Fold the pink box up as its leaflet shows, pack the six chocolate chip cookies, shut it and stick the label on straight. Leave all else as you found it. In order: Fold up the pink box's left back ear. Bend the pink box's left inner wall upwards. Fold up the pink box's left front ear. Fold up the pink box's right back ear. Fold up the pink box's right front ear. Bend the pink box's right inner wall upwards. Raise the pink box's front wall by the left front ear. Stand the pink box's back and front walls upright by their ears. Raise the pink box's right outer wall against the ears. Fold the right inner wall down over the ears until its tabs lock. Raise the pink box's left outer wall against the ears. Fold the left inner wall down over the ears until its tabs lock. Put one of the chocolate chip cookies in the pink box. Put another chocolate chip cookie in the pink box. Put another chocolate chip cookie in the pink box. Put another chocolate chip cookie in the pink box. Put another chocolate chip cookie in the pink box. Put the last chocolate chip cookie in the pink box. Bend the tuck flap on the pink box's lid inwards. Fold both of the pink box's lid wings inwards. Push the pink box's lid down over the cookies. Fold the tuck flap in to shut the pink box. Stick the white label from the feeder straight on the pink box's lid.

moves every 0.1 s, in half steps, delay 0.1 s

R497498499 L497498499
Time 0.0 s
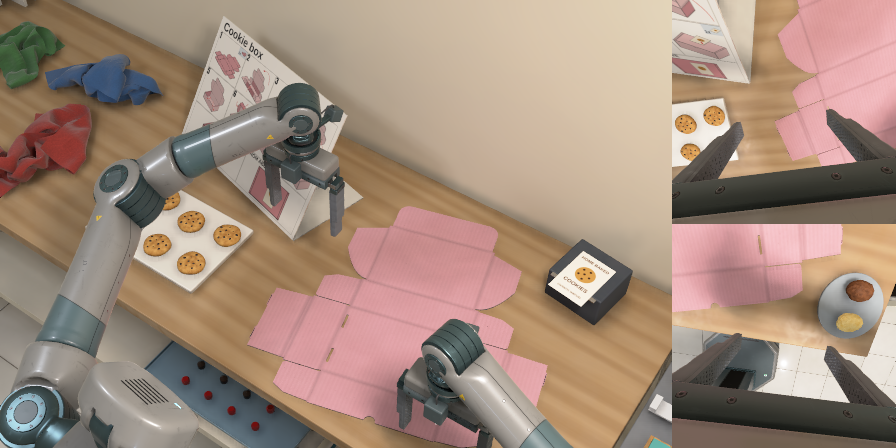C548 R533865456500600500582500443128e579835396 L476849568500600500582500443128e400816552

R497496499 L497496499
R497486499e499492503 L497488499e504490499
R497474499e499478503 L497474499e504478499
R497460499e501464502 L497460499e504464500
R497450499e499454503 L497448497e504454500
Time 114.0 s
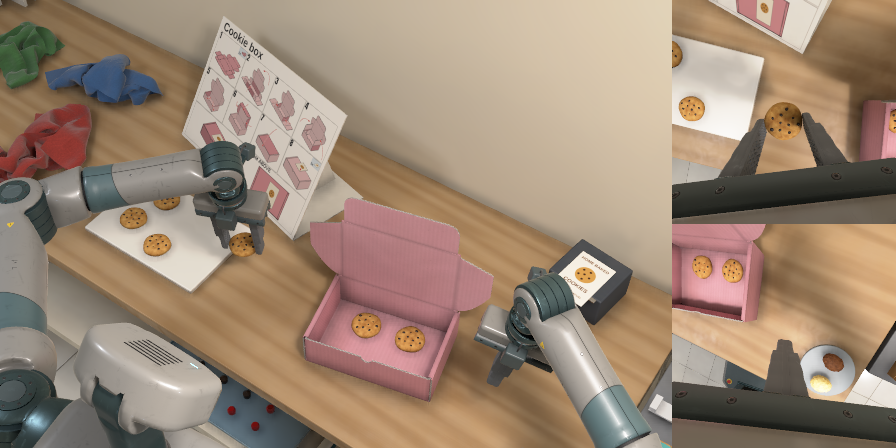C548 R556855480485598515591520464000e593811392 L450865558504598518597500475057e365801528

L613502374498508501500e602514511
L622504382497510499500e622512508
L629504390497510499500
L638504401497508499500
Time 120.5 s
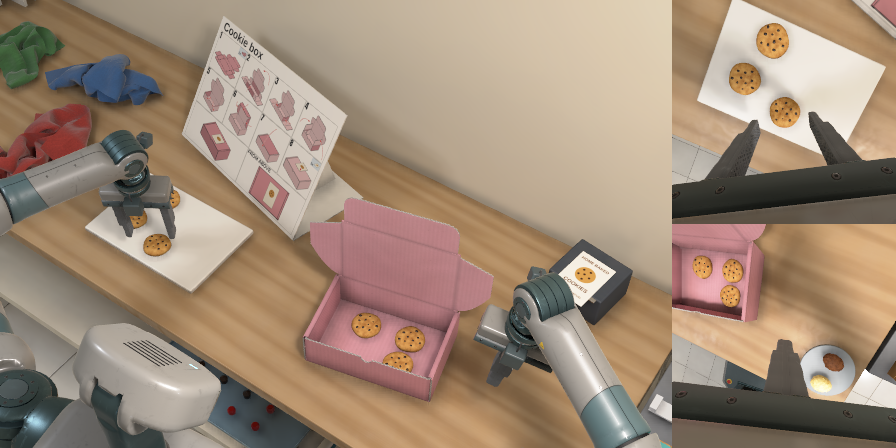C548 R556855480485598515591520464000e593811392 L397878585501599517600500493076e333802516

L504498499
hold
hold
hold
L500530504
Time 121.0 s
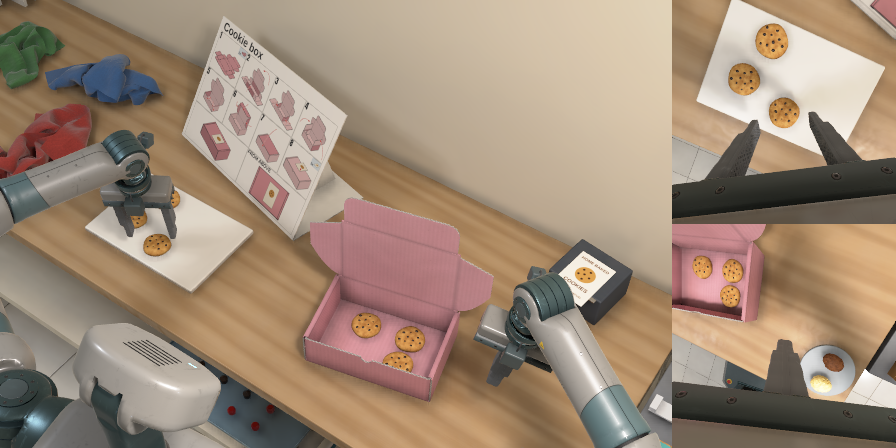C548 R556855480485598515591520464000e593811392 L397878585501599517600500493076e333802516

L499560509
L499574509
L500560504
L498534501
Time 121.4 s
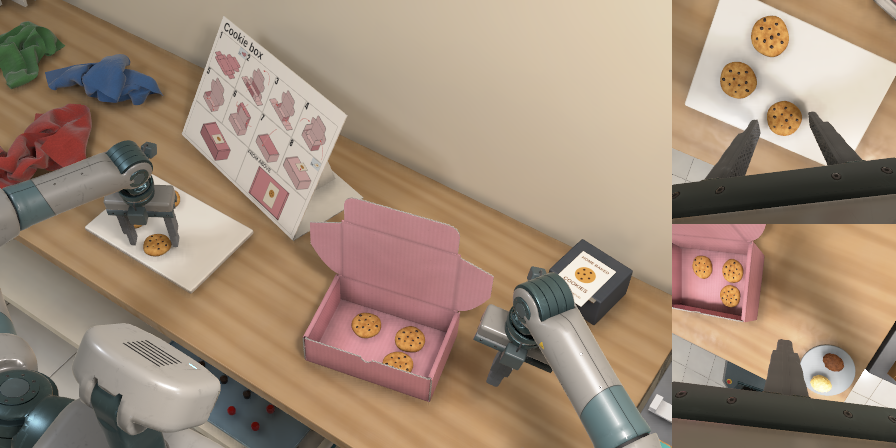C548 R556855480485598515591520463000e593811392 L397888586501599517600500493076e335807517

hold
hold
L499498498502500499497
L501498497500500500496
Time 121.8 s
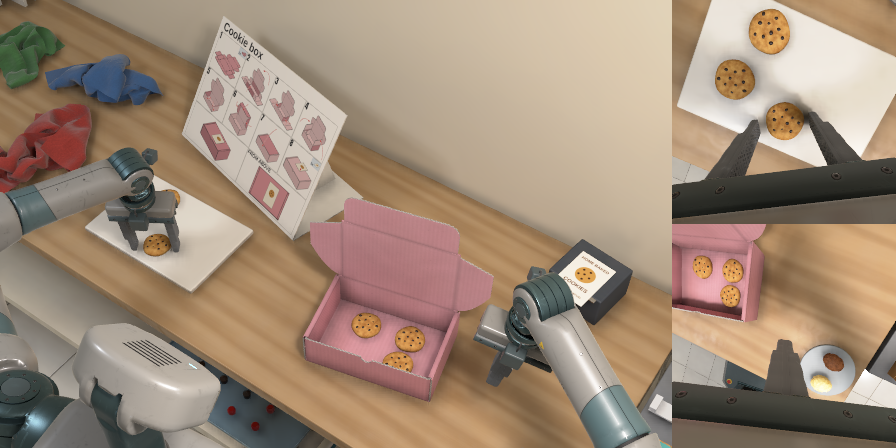C548 R556855480485598515591520464000e593811392 L397890586501599517600500493076e336808516

L499498498500500500497
hold
L499498498500500500497
hold
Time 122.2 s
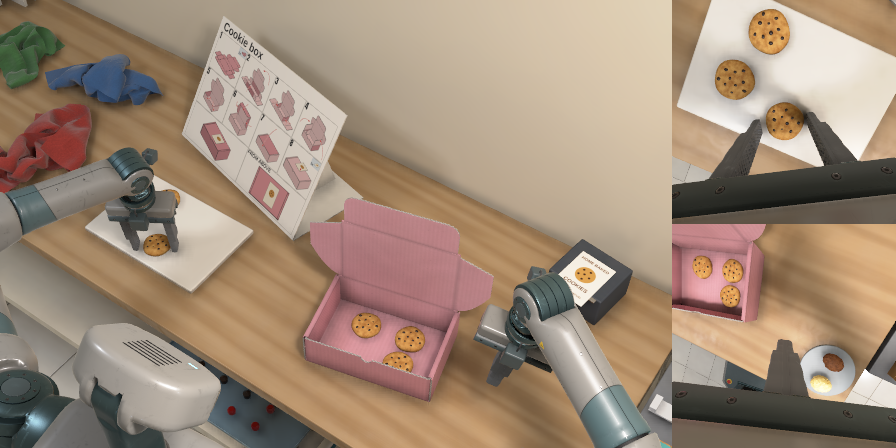C548 R556855480485598515591520464000e593811392 L397890586501599517600500493066e335808516

L501498497500500500497
hold
L501498497502500499497
hold
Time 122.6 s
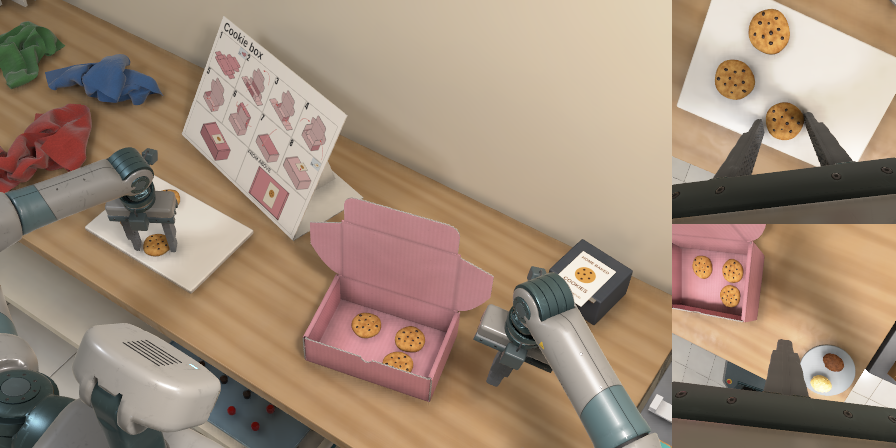C548 R556855480485598515591520464000e593811392 L397890586501599517600500493061e336808516

L499498498500500500497
hold
L499498498500500500497
hold
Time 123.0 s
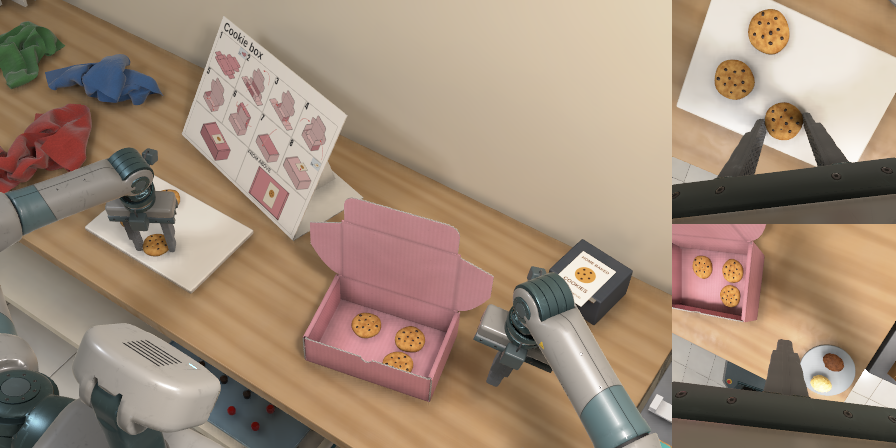C548 R556855480485598515591520464000e593811392 L397890586501599517600500493057e336808516

hold
hold
L500444496
L505392490
L523358470500502500500e491446504
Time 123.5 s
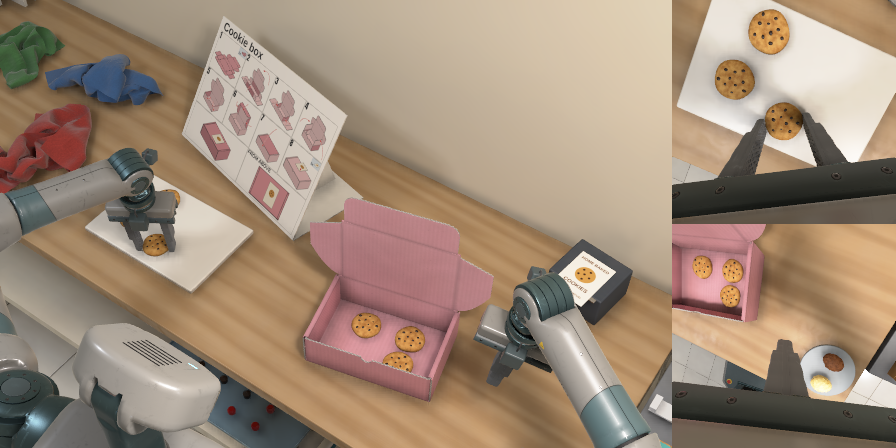C548 R556855480485598515591520463000e593811392 L397887586501598517600500492057e334805516

L545374445500506500500e501450508
L584412428498510501500
L617452424498512501500
L640480424498512501500
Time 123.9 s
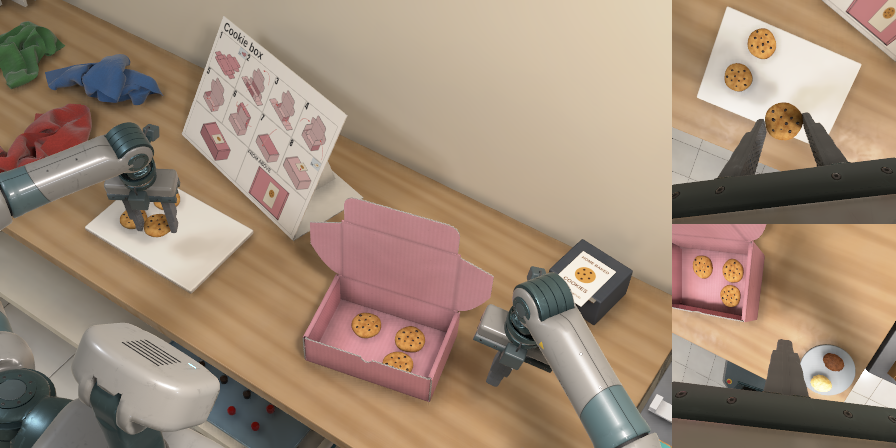C548 R556855480485598515591520464000e593811392 L404868579502598518599500490057e333799517

L647494424500512500500
L644496423500512500500e592508536
L640498418500512500500e598506534
L638496412500514500500e601506530
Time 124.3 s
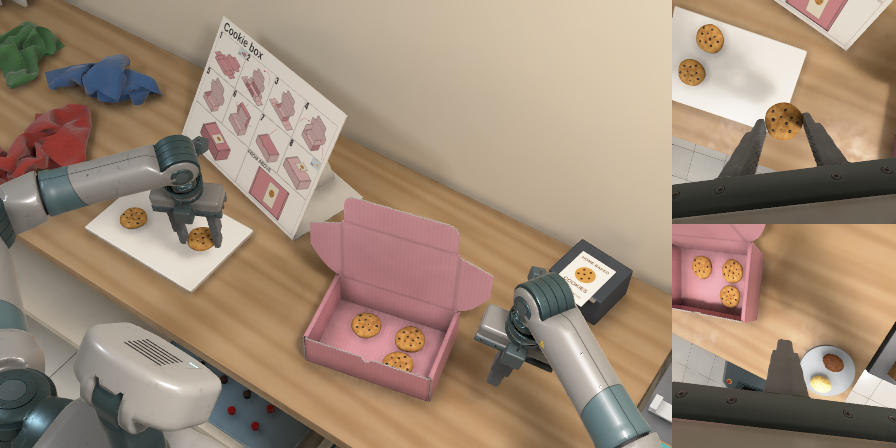C548 R556855480484598515591520463000e593811392 L428866567503598518599500483057e347800523

L633500405497514499500e606510526
L632500402499514498500
L627500399499512498500
L625500395500512500500
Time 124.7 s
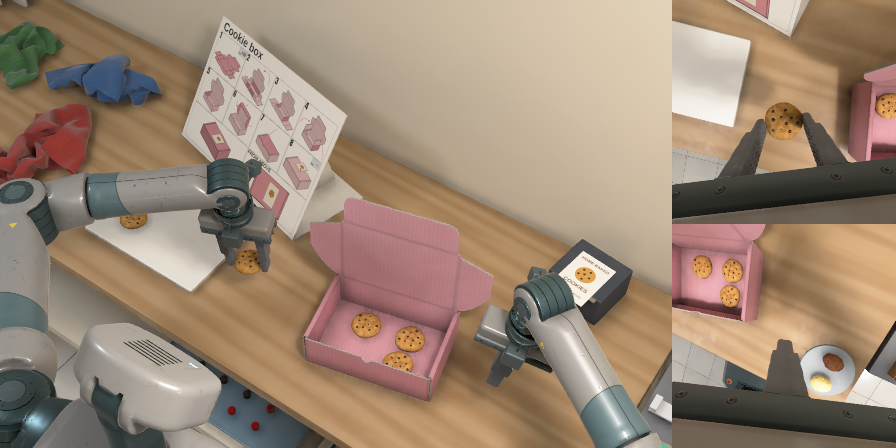C548 R556855480485598515591520464000e593811392 L454866549504598517597500474057e369802528

L623502396500512500500
L627504399500512500500e635510501
L629506407499512498500e636508494
L636508417499512498500e642508485
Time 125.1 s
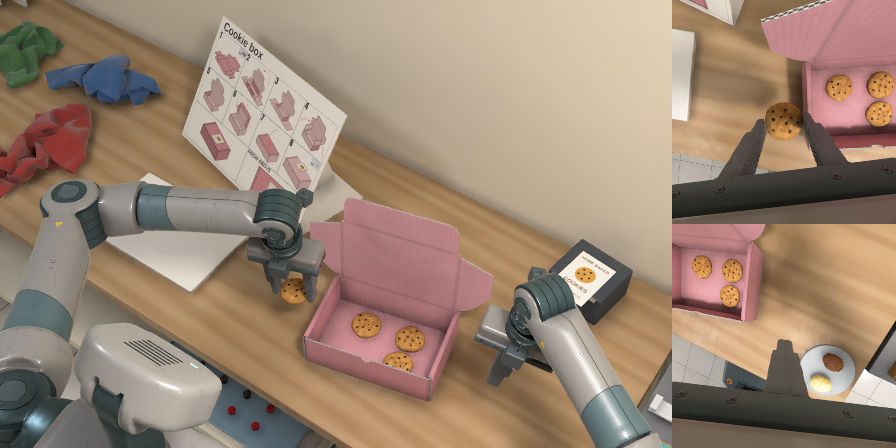C548 R556855480485598515591520464000e593811392 L477866532505598517595501467057e392804529

L633510429499512498500e637508479
L596508453e597510481
hold
L509498495499502498500
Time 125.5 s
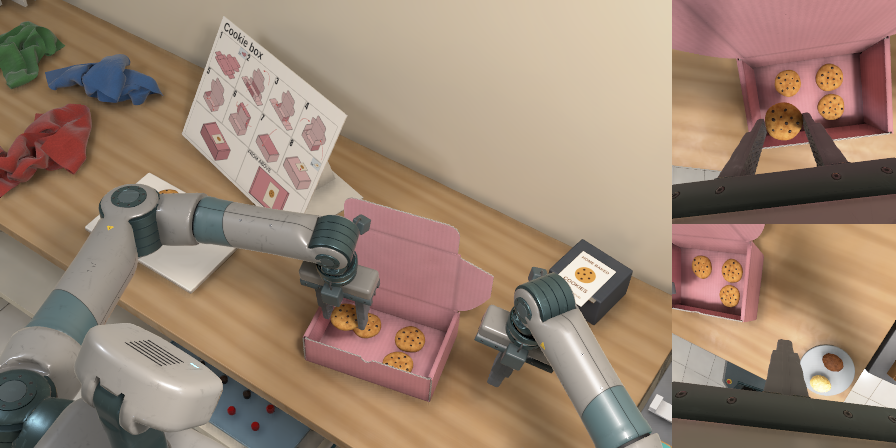C548 R556855480484598515591520464000e593811392 L498868520506598516592501462057e410805526

hold
hold
L497540499
L499580498
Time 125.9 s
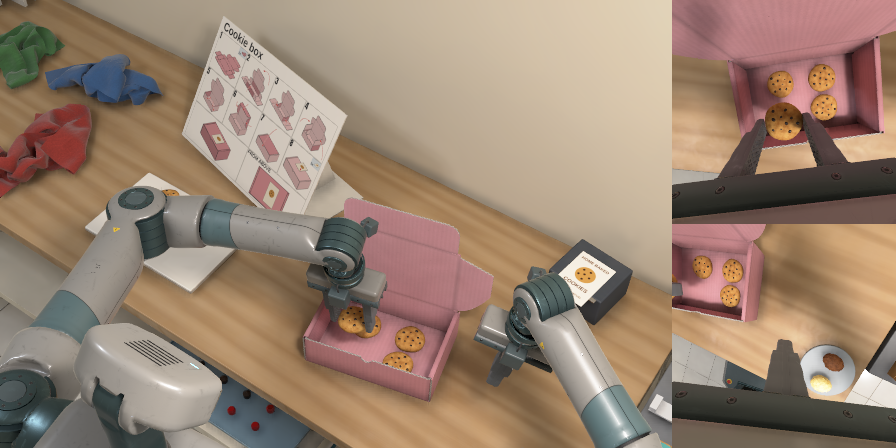C548 R556855480485598515591520464000e593811392 L498868520507599516592500461057e410806526

L499612496
L497608499
L497586499e501548487
L496562500e503530490
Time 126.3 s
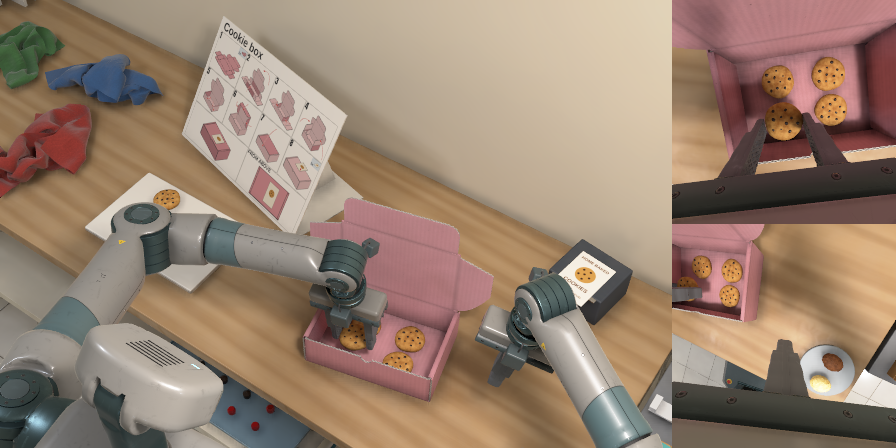C548 R556855480484598515591520463000e593811392 L498886520507599515592500461057e409817523

L497534499
L497518499502500499513
hold
L497500499
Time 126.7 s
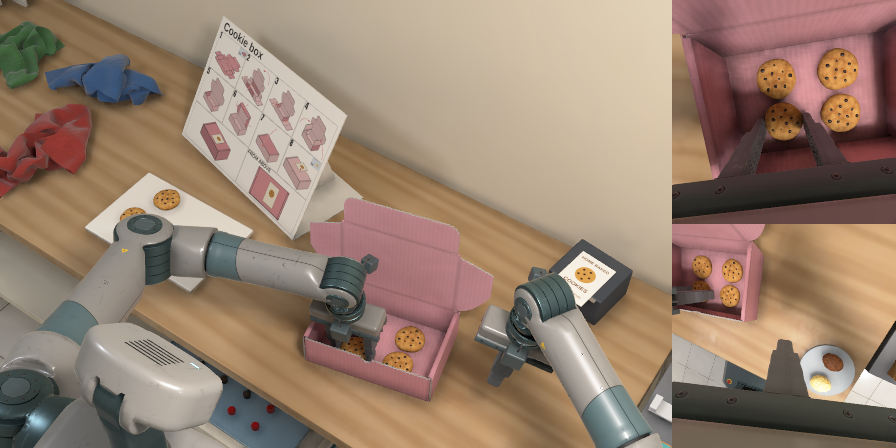C548 R556855480484598515591520464000e593810392 L498893520507598516592500461070e410819523

hold
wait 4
L494498500
hold
hold
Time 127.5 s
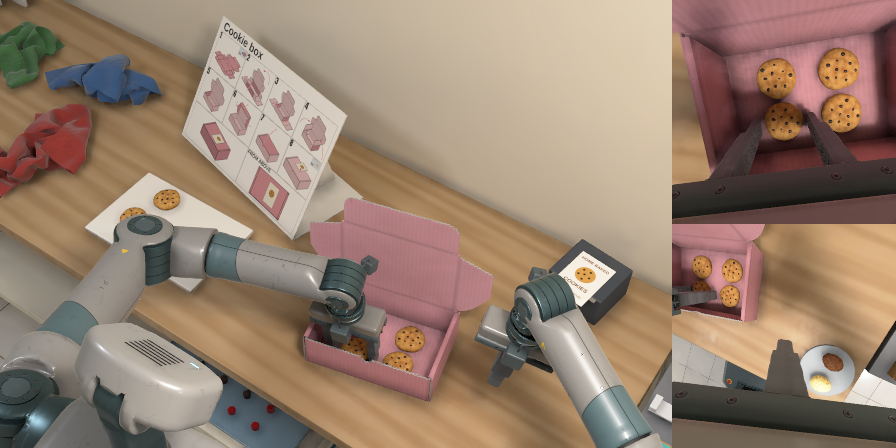C548 R556855480484598515591520464000e593810392 L498893520507598516592500461070e409819523

hold
hold
L497458499
L496418500
L489376504
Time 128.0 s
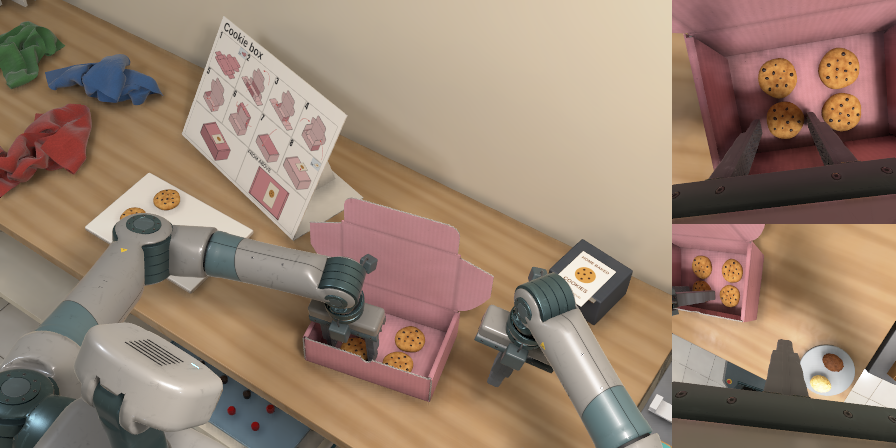C548 R556855480484598515591520464000e593810392 L498890520507598516592500461070e409818523

L472368511e481424522
L437388526
L400420542
L372458563500496500500
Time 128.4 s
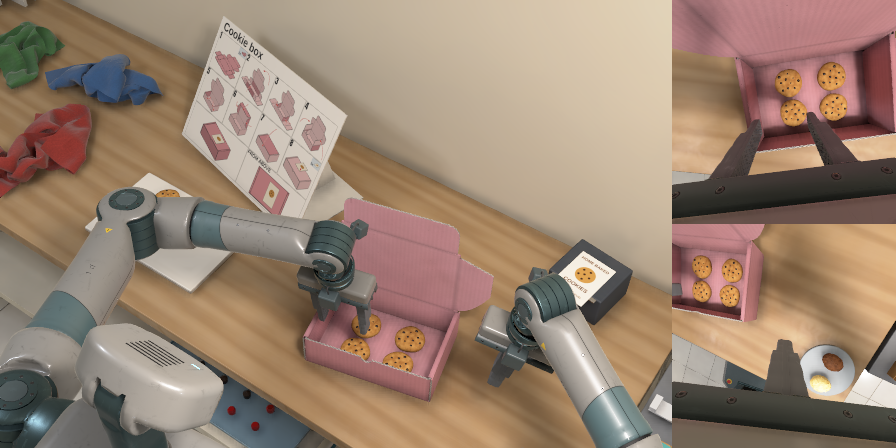C548 R556855480484598515591520464000e593811392 L489868524507598517592500461070e400805528

L363480579500494500500
L365492595503492501500
L372496603504490500500e377486497
L380498613504488500500
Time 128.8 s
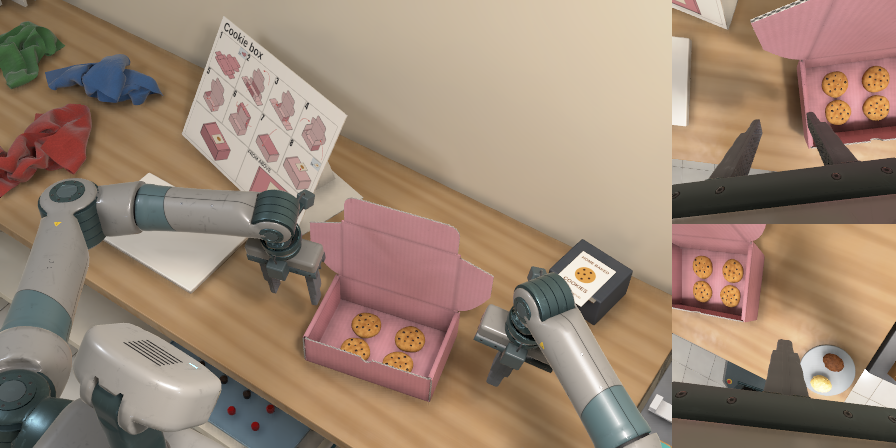C548 R556855480484598515591520464000e593811392 L466865539507598518594500465070e377803529

L387498621506486500503
L396498628506486500500
L403498635506486500500
L409498639506488498500e456494491
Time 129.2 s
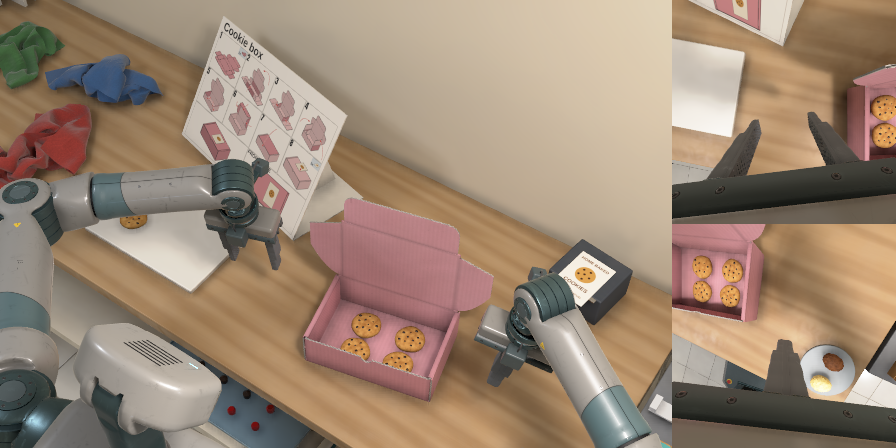C548 R556855480484598515591520464000e593811392 L448865561506598521596500473073e361801527

L411500638506488498500e467494493
L405500634508488499500e469494492
L395502625508486499500e469494492
L383502614508486499500
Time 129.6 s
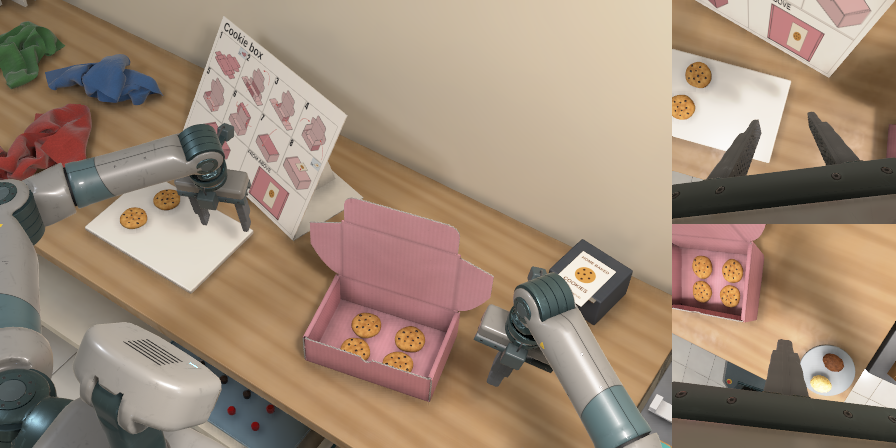C548 R556855480484598515591520464000e593810392 L432866585505597524598500480073e355800525

L373504605508486499500
L366508597508488499500
L368516592506488500503
L389546586506488500500
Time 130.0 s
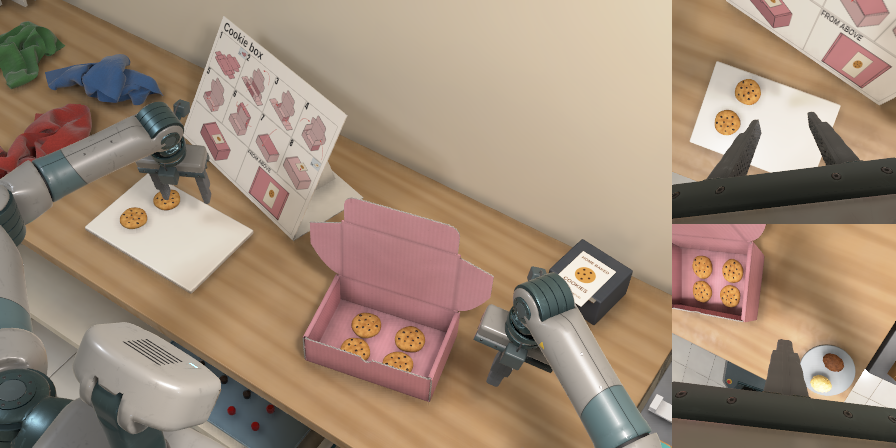C548 R556855480485598515591520464000e593811392 L409867603504596528599500487073e347800523

L417570576506488500500e513526500
L452564550506490500500
hold
L498506505
